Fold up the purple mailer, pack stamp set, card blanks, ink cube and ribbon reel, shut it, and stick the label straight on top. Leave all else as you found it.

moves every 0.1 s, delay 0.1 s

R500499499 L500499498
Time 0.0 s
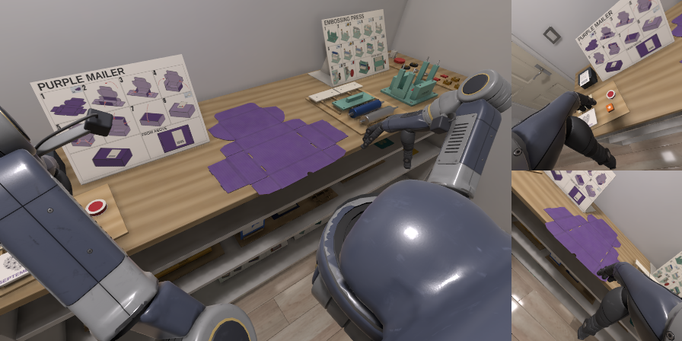C543 R584604378500600500431500573096t515488623i521606624m504606625r487607622l472604602e578600310 L421580315500600500568500427096t515512623i521394624m504394625r487393622l472396602e484581265 E457543

R500497499 L500497499
R500491498e500492500 L500492499e500492500
R499484498e500484500 L500484498e500485499
R500477498e500479500 L500478498e500479500
R500473498e501476502 L500474498e499476502
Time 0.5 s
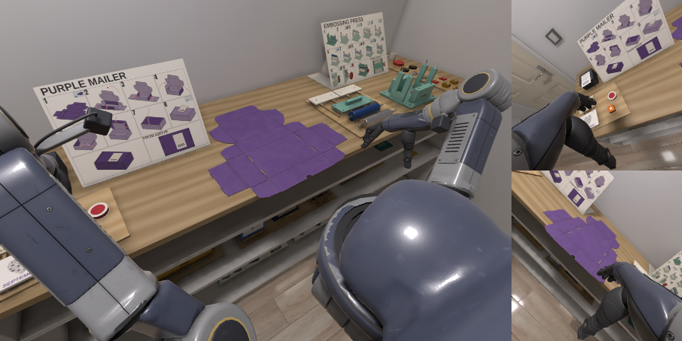C543 R584603378500600500431500573096t515488623i521606624m504606625r487607622l472604602e578601310 L422580315500600500568500427096t515512623i521394624m504394625r487393622l472396602e484582265 E457543

R500474499e501477502 L500474499e499476501
R500479499e500479501 L500479499e500479500
R500480499e500480500 L500480498e500480500
R500480499e500480500 L500481498e500481500
R500480498e500481500 L500481498e500481499
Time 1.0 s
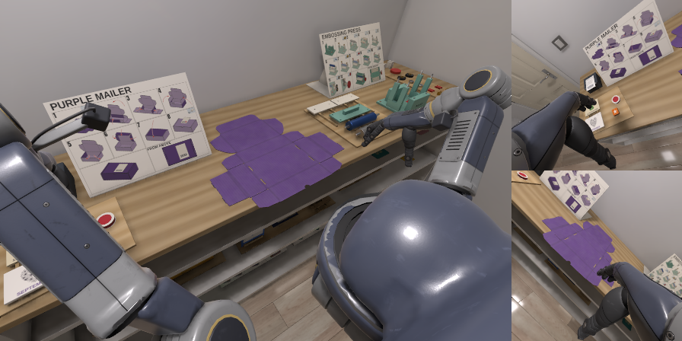C543 R584602378500600500431500573096t515488623i521606624m504606625r487607622l472604602e579600310 L422578315500600500568500427096t515512623i521394624m504394625r487393622l472396602e484581265 E457543

R500479498e500480500 L500480498e500481500
R500480498e500480500 L500480498e500481500
R500485499e498483499 L499485499e501484498
R500492499e498490499 L500493499e502491498
hold
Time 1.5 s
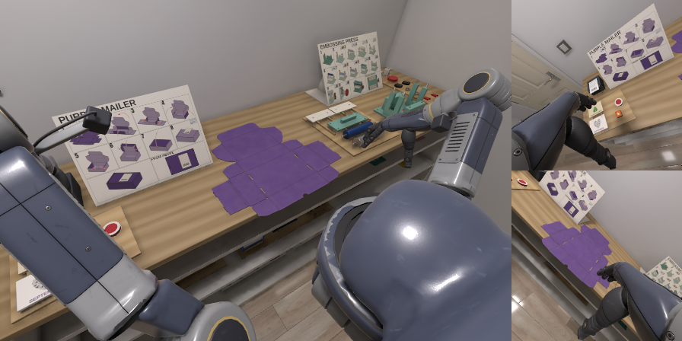C543 R584603378500600500432500573096t515488623i521606624m504606625r487607622l472604602e578601310 L421580315500600500568500427096t515512623i521394624m504394625r487393622l472396602e484582265 E457543

hold
hold
hold
hold
B501498499
B502493498
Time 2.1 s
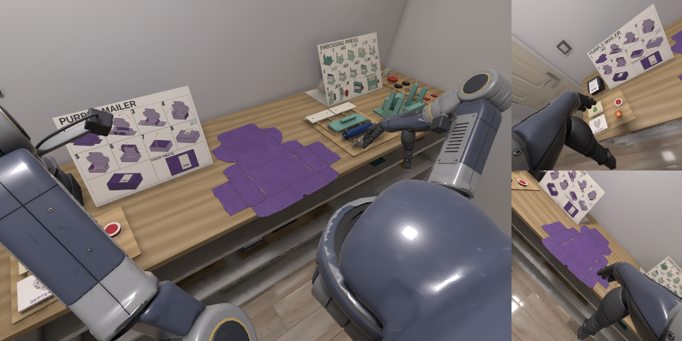C543 R584603378500600500431500573096t515488623i521606624m504606625r487607622l472604602e578600310 L422580315500600500568500427096t515512623i521394624m504394625r487393622l472396602e484581265 E457543

L500499499 B503487497
B505480495
R501501500 B506474494
B508469492
B509464491
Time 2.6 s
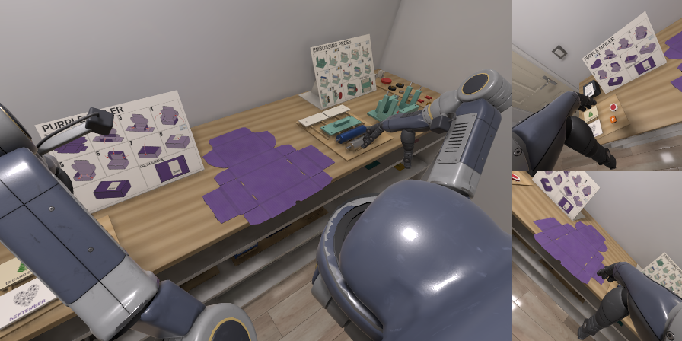C543 R585604379500600500431500573096t515488623i521606624m504606625r487607622l472604602e577600309 L422580315500600500568500427096t515512623i521394624m504394625r487393622l472396602e483581264 E457543

B510459490
B511455489
B512451487
B513448486
B513445486
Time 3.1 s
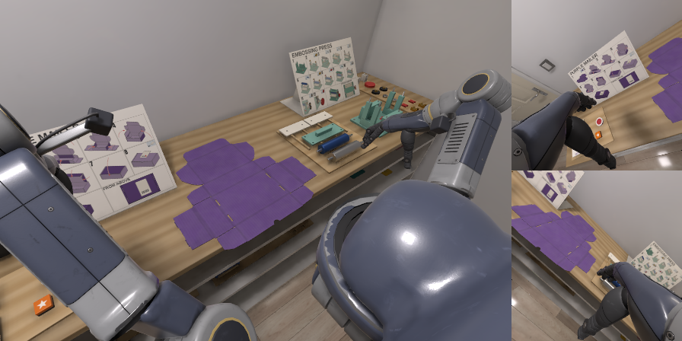C543 R585604379500600500431500573096t515488623i521606624m504606625r487607622l472604602e576600308 L422580315500600500568500427096t515512623i521394624m504394625r487393622l472396602e483581262 E457543

B514443486
B514442486
B514442485
B514442485
B514443485
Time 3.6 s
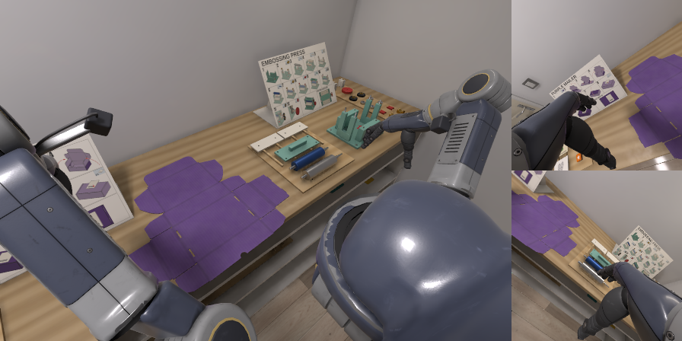C543 R584604378500600500431500573096t515488623i521606624m504606625r487607622l472604602e576600307 L422580315500600500568500427096t515512623i521394624m504394625r487393622l472396602e482581262 E457543

B514444486
B513446486
B512449487
B512453488
B511457489
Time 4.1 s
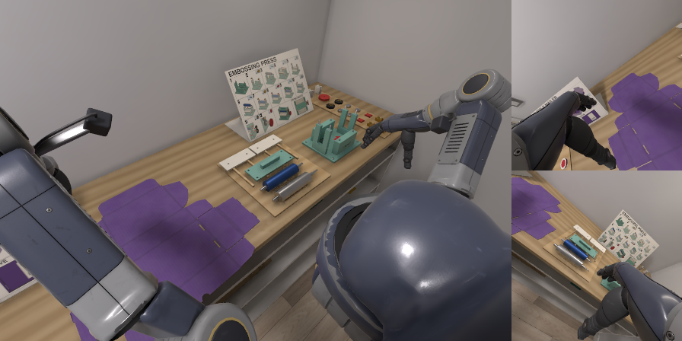C543 R584604378500600500431500573096t515488623i521606624m504606625r487607622l472604602e576600307 L421580315500600500568500427096t515512623i521394624m504394625r487393622l472396602e482581262 E457543

B510461490
B508466491
B507471493
B506476494
B504482496
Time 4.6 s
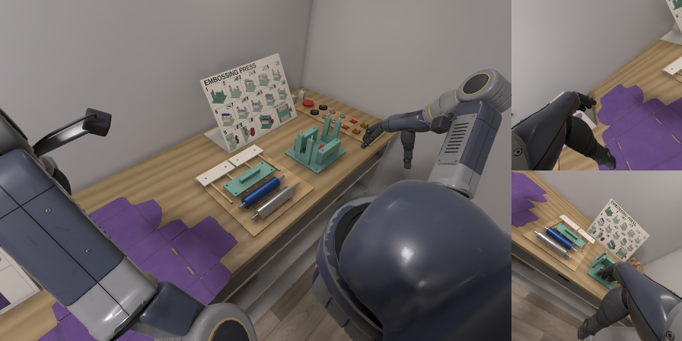C543 R584604378500600500431500573096t515488623i521606624m504606625r487607622l472604602e577600308 L421580315500600500568500427096t515512623i521394624m504394625r487393622l472396602e483581263 E457543

B503489497
hold
hold
hold
hold
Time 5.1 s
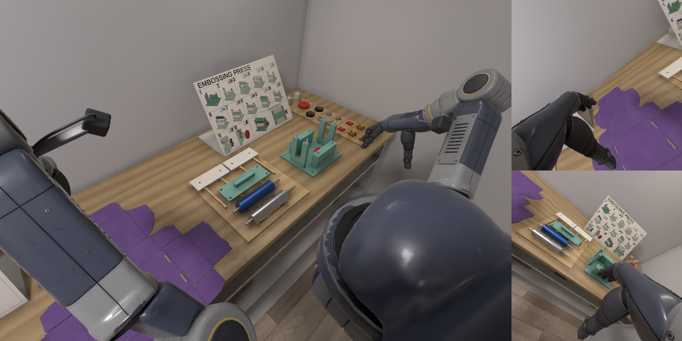C543 R584603378500600500431500573096t515488623i521606624m504606625r487607622l472604602e578600310 L421580315500600500568500427096t515512623i521394624m504394625r487393622l472396602e484581265 E457543

hold
hold
hold
hold
hold
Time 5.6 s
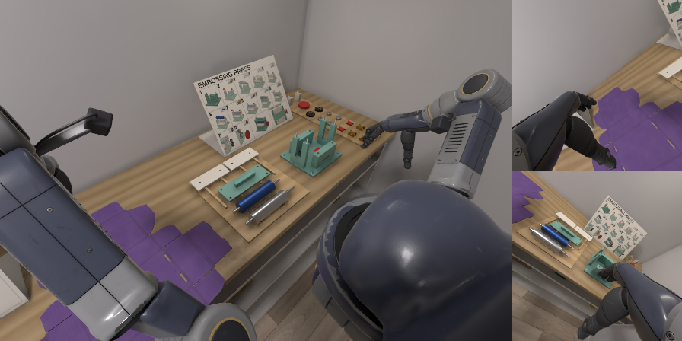C543 R584604378500600500431500573096t515488623i521606624m504606625r487607622l472604602e578600310 L421580315500600500568500427096t515512623i521394624m504394625r487393622l472396602e484581265 E457543

hold
hold
E514502
E541506
E575512
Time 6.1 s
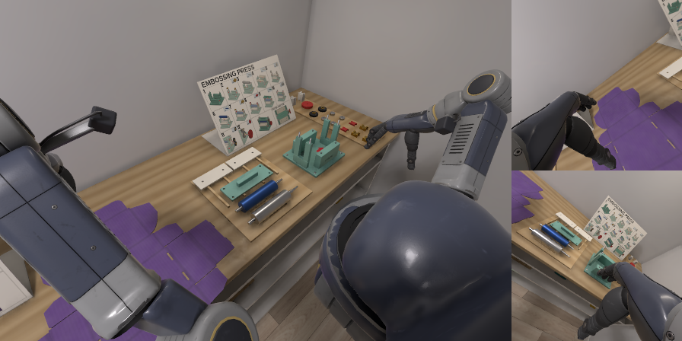C543 R589604376500600500434500575096t515488623i521606624m504606625r487607622l472604602e581600307 L424580317500600500566500425096t515512623i521394624m504394625r487393622l472396602e485581265 E459544

E604516
E619518
E616518
E596515
E562509
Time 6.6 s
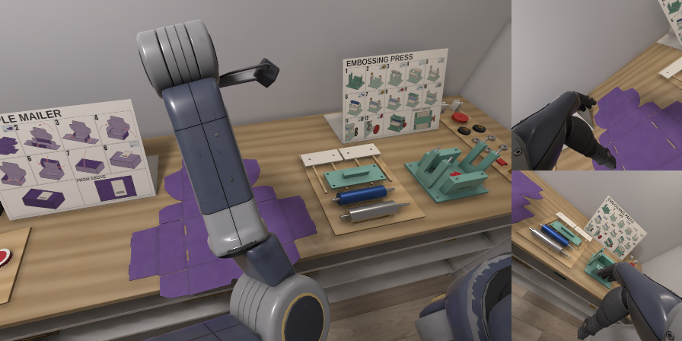C548 R649602314500600500479500598096t515488623i521606624m504606625r487607622l472604602e608599259 L477578343500600500521500402096t515512623i521394624m504394625r487393622l472396602e505580268 E488548

hold
hold
hold
hold
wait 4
Li501500500r500516501l500505502
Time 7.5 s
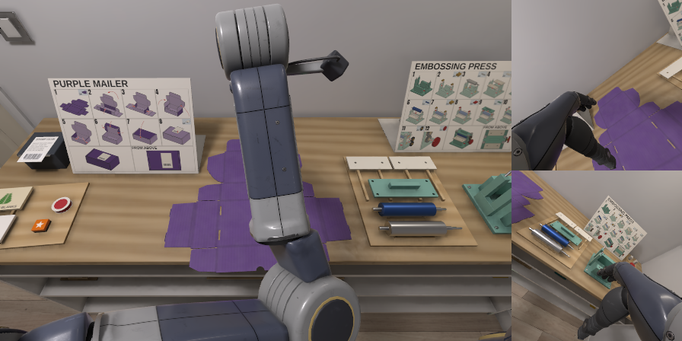C550 R663601280500600500500500600096t515488623i521606624m504606625r487607622l472604602e612598235 L501578346500600500500500400096t515512623i521394624m504394625r487393622l472396602e513579267 E500550

Li502500500m501500500r500544493l502529507
Lm502500500r502563465l506558492
Li502500500r503549448l507559464
Lr502521456l505535455
Lr501504479l501509468
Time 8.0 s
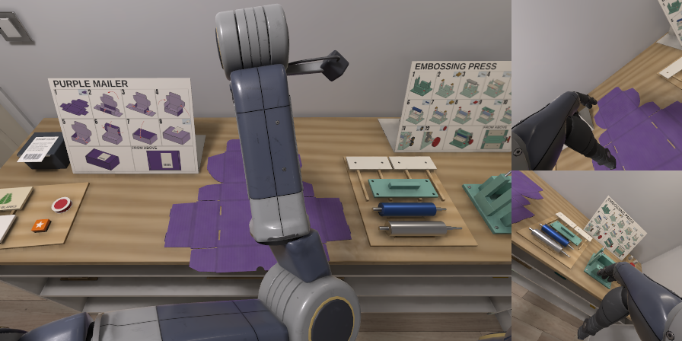C550 R663601280500600500500500600096t515488623i521606624m504606625r487607622l472604602e612598235 L501578346500600500500500400096t515512623i523395624m506394625r490459581l479460584e513579267 E500550

Lr500501496l500500488
Lr500500498l501500498
Lr500500496l501499496
Ri501500500m501500500r500484501l500495502 Lr500499496
Ri502500500r500456492l502471507 Lr500500498l500499497
Rm502500500r502437465l506442492 Lr500500499l500500499
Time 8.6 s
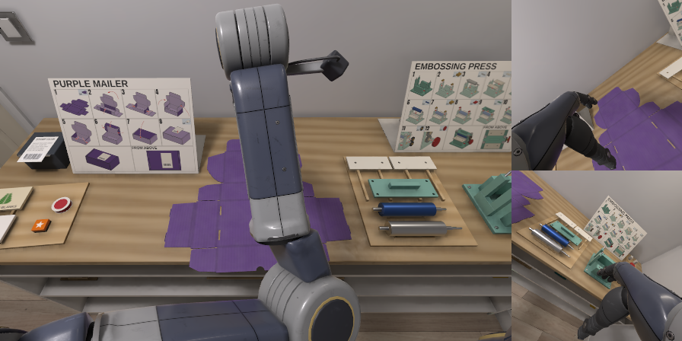C550 R663601280500600500500500600096t515488623i521606624m504606625r487606622l472604602e612598235 L501578346500600500500500400096t515512623i524395624m506394625r490460568l479461562e513579267 E500550

Ri502500500r503451448l507441464
Rr502477456l505465455
Rl501491465
Rr500500495l500500488
Rr500500498l501500498
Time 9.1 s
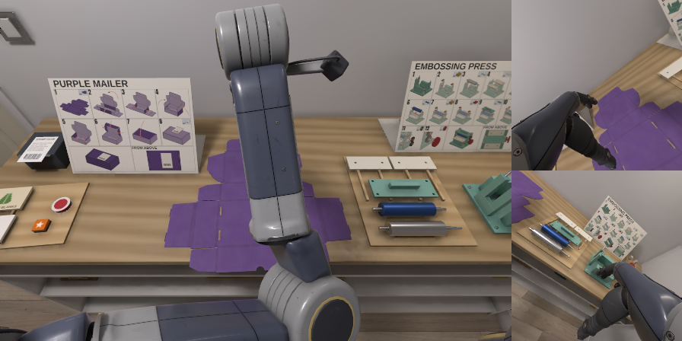C550 R663601280500600500500500600096t515488623i524605624m506606625r490540570l478538565e612598235 L501578346500600500500500400096t515512623i524395624m506394625r490460566l479461560e513579267 E500550

Rr500500498l501500498 L498499499
L497498500501499500500
Rr500500498 L494495502502499500500
Rl500500499 L492493503503498501500e496504507
Rr500501499 L489491504504497502500e494507509
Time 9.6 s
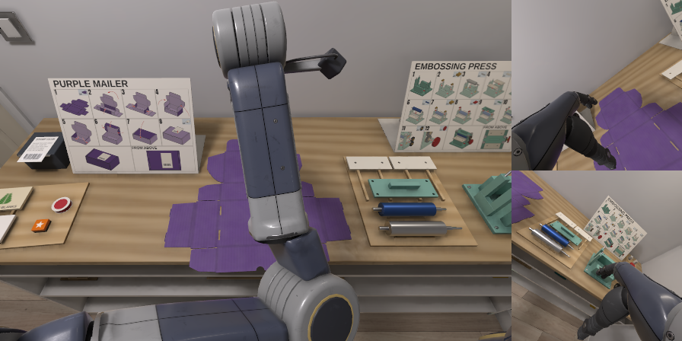C550 R663601280500600500500500600096t515488623i524605624m506606625r490539567l479539561e612598235 L500577347500600501500501400096t515512623i524395624m506394625r490460566l479461560e512579267 E500550

L486490505505497502500e494507509
L485488506506497502500e492507512
L483486507507496502500e490509515
L481484507508495503500e488510516
L480483506509495504500e486511516
